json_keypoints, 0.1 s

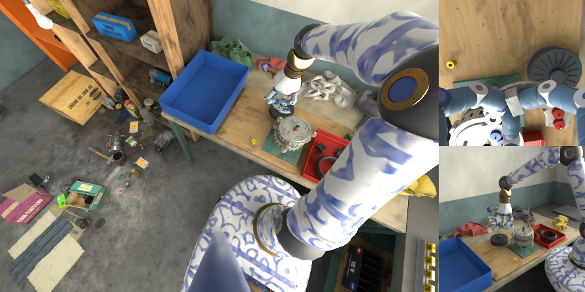R 476 188 181, 5 6 -100, 80 -60 1, 14, tips 0 -14 131, 14 8 131, -13 7 131. Base. Camera -8 179 711, 35 19 -91, 48 -88 0
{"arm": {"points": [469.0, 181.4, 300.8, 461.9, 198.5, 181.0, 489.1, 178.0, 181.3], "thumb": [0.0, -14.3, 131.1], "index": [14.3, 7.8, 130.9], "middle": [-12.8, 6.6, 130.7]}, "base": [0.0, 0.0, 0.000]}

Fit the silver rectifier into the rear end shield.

{"arm": {"points": [436.6, 135.6, 301.7, 435.2, 147.7, 181.9, 449.1, 133.3, 181.9], "thumb": [0.0, -7.5, 126.3], "index": [3.1, 1.8, 123.9], "middle": [-3.1, 3.3, 123.9]}, "base": [0.0, 0.1, 0.000]}
